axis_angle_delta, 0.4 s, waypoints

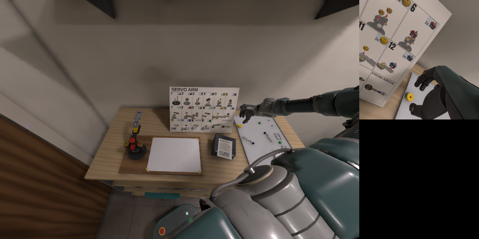R 350 -625 120, 0 2 -100, 81 -59 -1, 36, tips 15 21 125, 24 72 125, 6 72 126, -10 40 66, -22 39 60. Base. Head -29 50. Camera 118 -44 693, 56 -31 -77, -49 -87 0

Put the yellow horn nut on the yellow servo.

position: 0.5 -3.5 -6.1; rotation: -0.16 -0.02 -0.99 4.1; gripper: 3.6; thumb: 0.0 0.0 0.0; ring: 0.0 0.0 0.0; little: 0.0 0.0 0.0
base: 0.0 0.0 0.0
head: 0.1 0.0
